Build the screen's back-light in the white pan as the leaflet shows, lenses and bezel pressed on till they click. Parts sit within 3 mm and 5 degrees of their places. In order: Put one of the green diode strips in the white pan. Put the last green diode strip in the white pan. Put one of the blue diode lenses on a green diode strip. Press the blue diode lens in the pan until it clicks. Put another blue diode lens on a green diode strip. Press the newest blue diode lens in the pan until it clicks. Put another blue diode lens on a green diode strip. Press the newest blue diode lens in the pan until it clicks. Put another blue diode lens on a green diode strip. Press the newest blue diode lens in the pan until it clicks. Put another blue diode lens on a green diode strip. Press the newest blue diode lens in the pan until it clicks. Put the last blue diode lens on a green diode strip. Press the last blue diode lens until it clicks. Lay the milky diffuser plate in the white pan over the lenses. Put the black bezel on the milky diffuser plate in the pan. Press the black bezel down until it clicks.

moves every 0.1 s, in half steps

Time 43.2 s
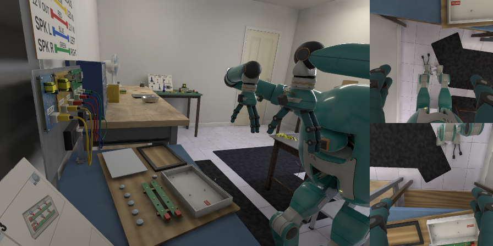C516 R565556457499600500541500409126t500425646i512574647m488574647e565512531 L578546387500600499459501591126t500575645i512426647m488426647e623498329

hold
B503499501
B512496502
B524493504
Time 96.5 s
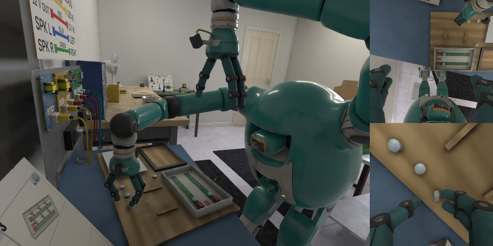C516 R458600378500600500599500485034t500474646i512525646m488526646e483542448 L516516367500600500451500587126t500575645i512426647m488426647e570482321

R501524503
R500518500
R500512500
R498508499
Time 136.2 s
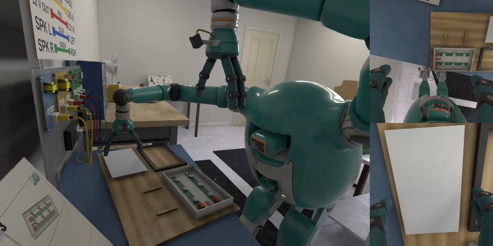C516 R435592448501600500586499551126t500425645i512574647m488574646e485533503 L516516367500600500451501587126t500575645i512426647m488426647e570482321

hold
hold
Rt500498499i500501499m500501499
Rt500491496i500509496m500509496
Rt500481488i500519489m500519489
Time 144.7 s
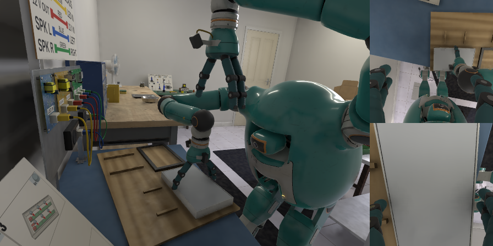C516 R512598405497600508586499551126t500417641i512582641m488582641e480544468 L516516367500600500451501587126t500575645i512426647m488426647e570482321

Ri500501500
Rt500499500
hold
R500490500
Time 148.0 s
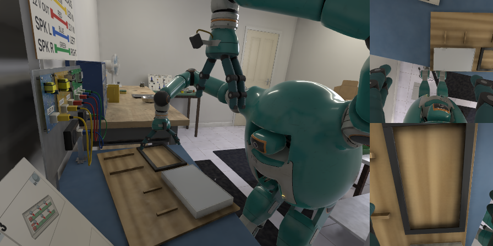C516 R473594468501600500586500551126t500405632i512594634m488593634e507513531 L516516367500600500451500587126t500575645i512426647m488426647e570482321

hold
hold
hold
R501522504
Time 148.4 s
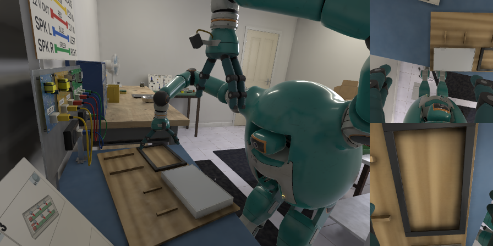C516 R472595469500600500586500551126t500405632i512594634m488593634e507513531 L516516367500600500451500587126t500575645i512426647m488426647e570482321

R502544507
R503546505
R501538503
R500526500501500503500
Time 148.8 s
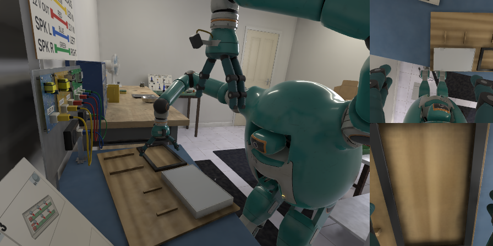C516 R472604470500600500586500551126t500405632i512594634m488593634e506516531 L516516367500600500451501587126t500575645i512426647m488426647e570482321

R500518500
R500514500500500500500
R500510500
hold
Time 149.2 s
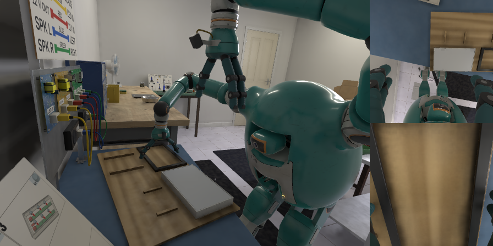C516 R472607470500600500586500551126t500405632i512594634m488593634e505518531 L516516367500600500451501587126t500575645i512426647m488426647e570482321

hold
R500500500
hold
Rt500505504i500496503m500495504
Rt500513510i500488509m500488509
Ri500488508
Rt500513508i500487508m500487508
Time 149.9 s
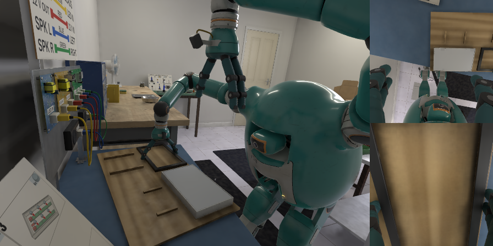C516 R472607470500600500586500551126t500413639i512587639m488587639e505518531 L516516367500600500451501587126t500575645i512426647m488426647e570482321

Rt500502501i500497501m500496502
Rt500505502i500496502m500495502
Rt500508504i500493503m500492503
Rt500509504
R500500500
R500490500
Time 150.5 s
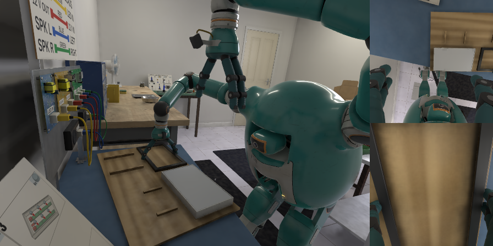C516 R473606470500600500586500551126t500414638i512586640m488586640e505518531 L516516367500600500451501587126t500575645i512426647m488426647e570482321

R500476500
R501460498
R502452494
R515452473
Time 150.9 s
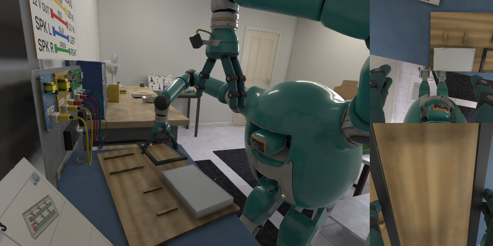C516 R473598469500600500586500551126t500413638i512586640m488586640e507515531 L516516367500600500451501587126t500575645i512426647m488426647e570482321

R531456449
R543474429e470518476
R548492421
R549500415
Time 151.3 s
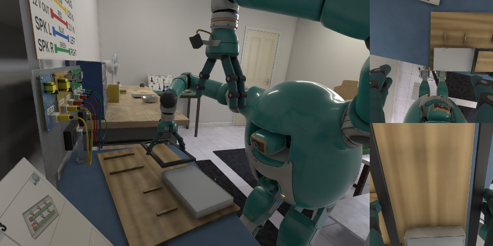C516 R483593454500600501586500551126t500413638i512586640m488586640e501519526 L516516367501600500451501587126t500575645i512426647m488426647e570482321

R549502417
R551500417
R551500417
R543500428
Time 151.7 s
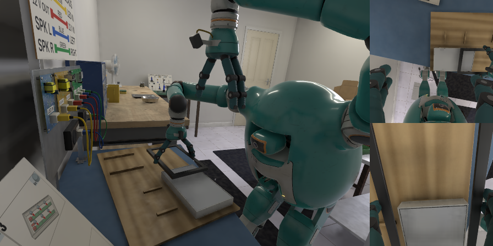C516 R493593436500600501586500551126t500413638i512586640m488586640e489530512 L516516367500600500451501587126t500575645i512426647m488426647e570482321

R535500440
R526500456
R520500469
R511500485498500499500
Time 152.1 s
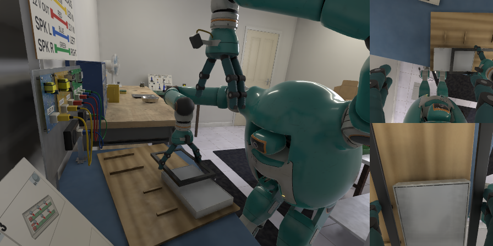C516 R498593428500600501586500551126t500413638i512586640m488586640e484535501 L516516367500600500451501587126t500575645i512426647m488426647e570482321

hold
R500500500
Ri500495503
R501500496
R509502484503500499500
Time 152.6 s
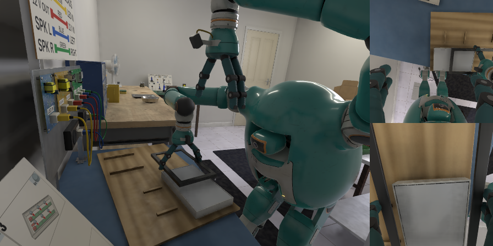C516 R499593427500600500586500551126t500414638i512586640m488586640e484536500 L516516367500600500451501587126t500575645i512426647m488426647e570482321

R518506470
R527510454503500499500
R533512441503500499500e485522420
R537512434504500499500e486520410
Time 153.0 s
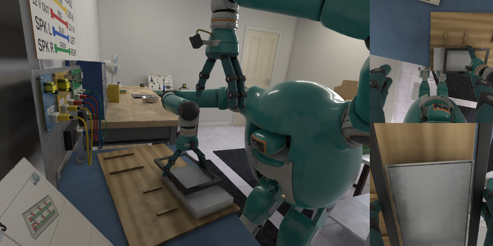C516 R504595417501600502586498551126t500414638i512586640m488586640e481540487 L516516367500600500451501587126t500575645i512426647m488426647e570482321

R537512434
R532510445503498499500
R523508461
R512508481500500500500
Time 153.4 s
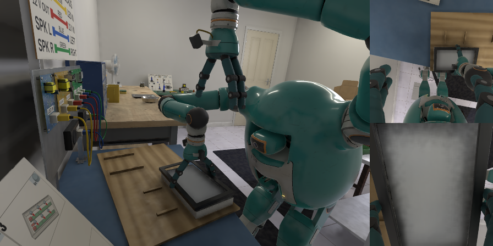C516 R511598406502600505586496552126t500414638i512586640m488586640e480544472 L516516367501600500451501587126t500575645i512426647m488426647e570482321

R504508495
hold
R500502500
R501502504
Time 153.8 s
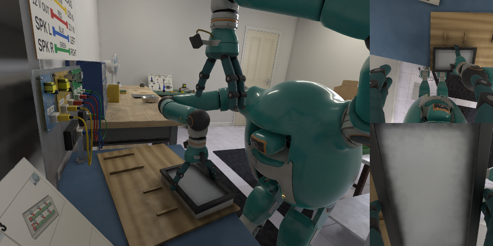C516 R511599405501600505586496552126t500414638i512586640m488586640e480545471 L516516367500600500451501587126t500575645i512426647m488426647e570482321

R501502511
R501502509
R501502504498500499500
R499504502496500499500t500509505i500496502
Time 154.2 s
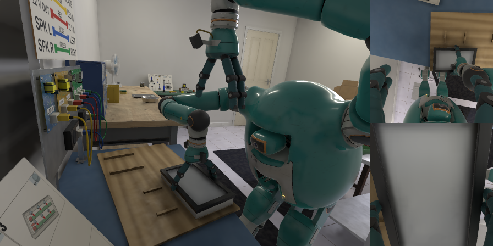C516 R512599406502600504586497552126t500413638i512586640m488585640e480545472 L516516367500600500451500587126t500575645i512426647m488426647e570482321

R499502502496500501500
R500504500497500503500
R500504500499500504500
R500506500
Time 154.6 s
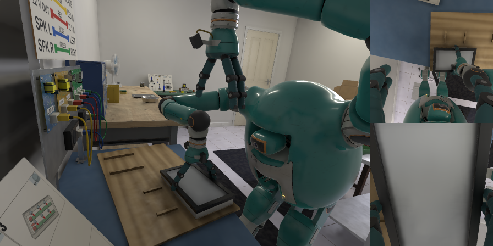C516 R512600406500600502586499551126t500414639i512586640m488586639e480546473 L516516367500600500451500587126t500575645i512426647m488426647e570482321

R500506500
R500504500
hold
R500502500500500500500
hold
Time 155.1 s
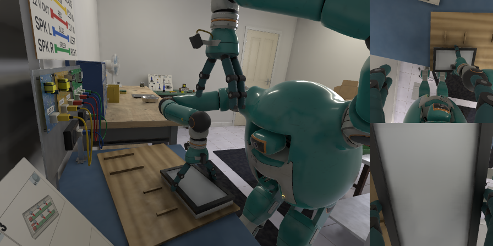C516 R512601406499600501586500551126t500414639i512586639m488586639e480546473 L516516367500600500451501587126t500575645i512426647m488426647e570482321

R500504500t500507503i500496501m500493503
Rt500502501i500499500m500498501
Rt500499500i500501500m500501500
R500502500t500498499i500502499m500502499
Rt500497498i500503498m500503498
Rt500497497m500503497
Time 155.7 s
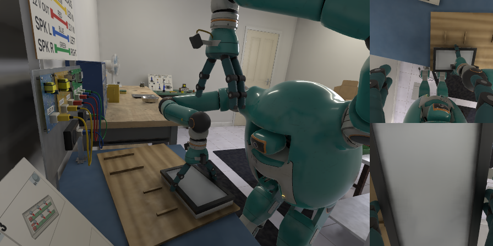C516 R512601406499600502586500551126t500411637i512589638m488589638e480546473 L516516367500600500451501587126t500575645i512426647m488426647e570482321

Ri500503498m500502498
Rt500499499m500500499
R500498500i500500499m500499500
R500490500i500499500
R498480499498500499500
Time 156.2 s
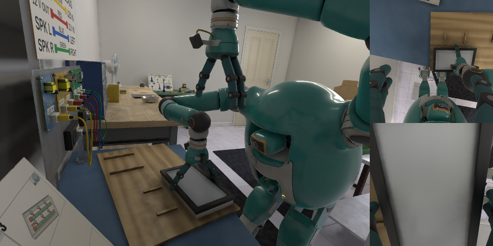C516 R512600406500600502586499551126t500409635i512590636m488589636e480546473 L516516367500600500451501587126t500575645i512426647m488426647e570482321

R499472497
R499472497
R499482497
hold
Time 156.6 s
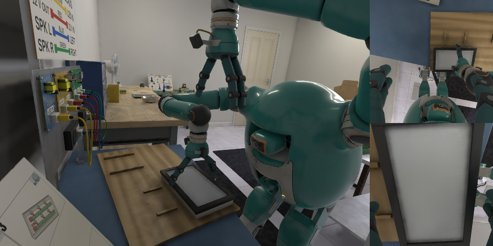C516 R511595406500600501586500552126t500409635i512590636m488589636e480543473 L516516367500600500451500587126t500575645i512426647m488426647e570482321

hold
hold
Rt500509506i500491506m500494505
Rt500512508i500488508m500490507
Rt500512508i500488508m500490507
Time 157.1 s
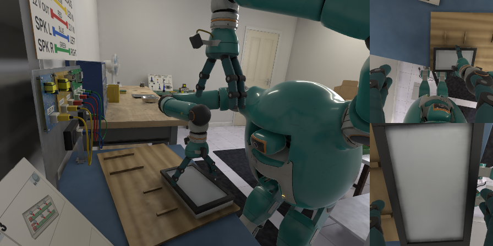C516 R511595406500600501586500552126t500417641i512582642m488583641e480543473 L516516367500600500451501587126t500575645i512426647m488426647e570482321

Rt500511506i500488506m500489507
Rt500509504i500495503m500489505
Rt500502501i500495502m500496503
Ri500496501m500496501
Rt500499500m500498500
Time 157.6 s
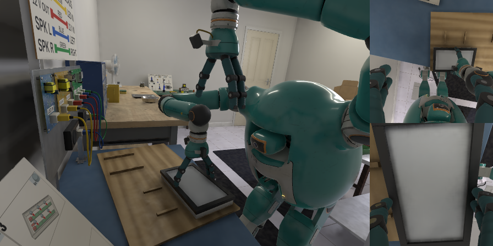C516 R511595406500600501586500552126t500425645i512572647m488573647e480543473 L516516367500600500451501587126t500575645i512426647m488426647e570482321

Rt500503500m500497500
Rt500503501i500497501m500498501
Rt500508503i500493502m500493502
Rt500501500i500501500m500499500
R502506501i500502499m500501499
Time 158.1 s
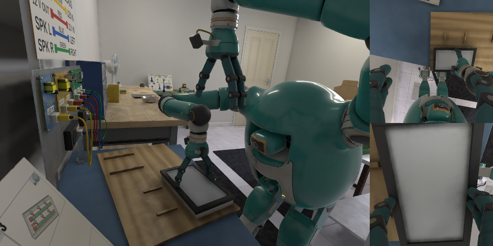C516 R511595406500600501586500552120t500430647i512567648m488567648e480543473 L516516367500600500451501587126t500575645i512426647m488426647e570482321

R502514501498500499500
R501518503
R499518502
R499524502
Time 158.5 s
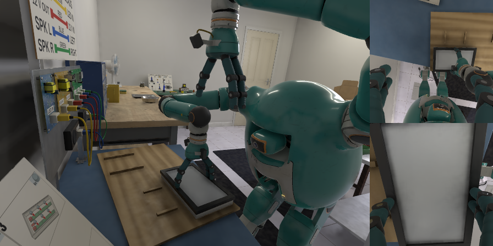C516 R512597405500600500586500551125t500428646i512571646m488571646e480544474 L516516367500600500451500587126t500575645i512426647m488426647e570482321

R499528502
R501528503t500499500
Ri500499501
Rm500499501
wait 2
R501514504i500498501m500499501
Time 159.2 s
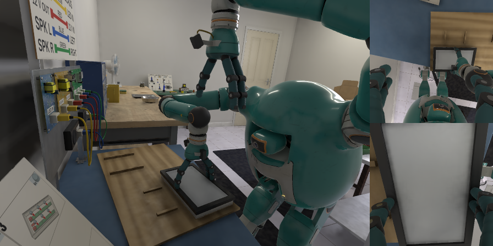C516 R512597405500600500586500552126t500429646i512572646m488571646e480545473 L516516367500600500451501587126t500575645i512426647m488426647e570482321

R501498504t500498499
R499476502t500499500i500499501
R498450499t500499500
R500424500t500501500i500501500
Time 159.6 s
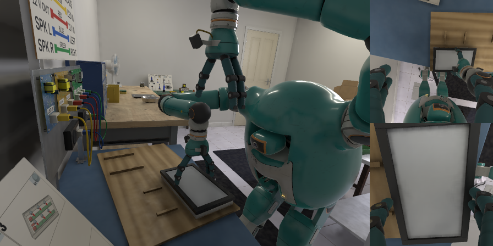C516 R512592406500600500586500551126t500427645i512570647m488571647e479542473 L516516367500600500451501587126t500575645i512426647m488426647e570482321

R499408502
R494404506t500501500e496438501
R486414517e500420521
R472442544e504434560
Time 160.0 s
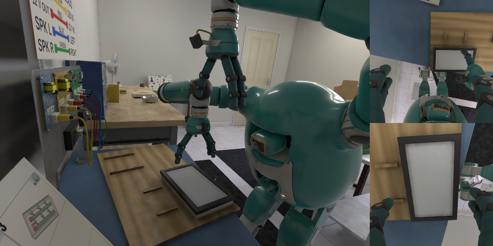C516 R510572408500600500586500552126t500428645i512571647m488571647e479528474 L516516367501600500451501587126t500575645i512426647m488426647e570482321

R459470571
R454492582
R455498576
R464502562
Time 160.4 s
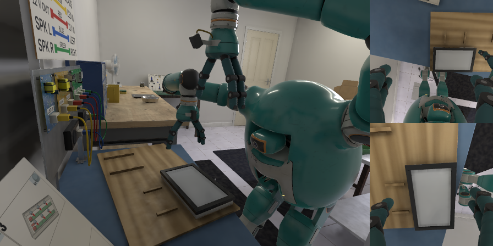C516 R501568423500600500586500552126t500428645i512571647m488571647e482523495 L516516367500600500451501587126t500575645i512426647m488426647e570481321

R474500542
R485500522
hold
hold
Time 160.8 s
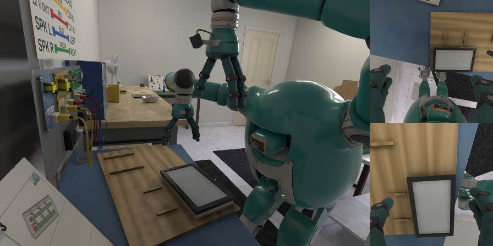C516 R497568429500600500586500552126t500428645i512571647m488571647e485521503 L516516367500600500451500587126t500575645i512426647m488426647e570481321

hold
hold
hold
hold
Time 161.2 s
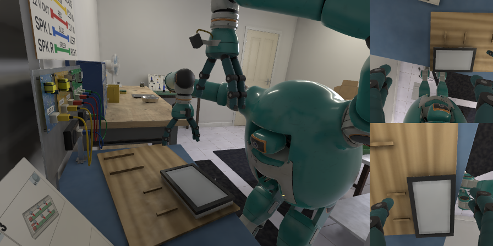C516 R497568429500600500586500552126t500428645i512571647m488571647e485521502 L516516367500600500451501587126t500575645i512426647m488426647e570481321

hold
hold
hold
hold
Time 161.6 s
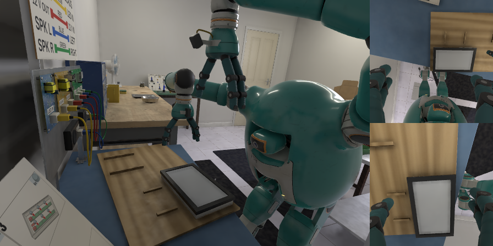C516 R497568429500600500586500552126t500428645i512571647m488571647e485521502 L516516367500600500451501587126t500575645i512426647m488426647e570481321

done
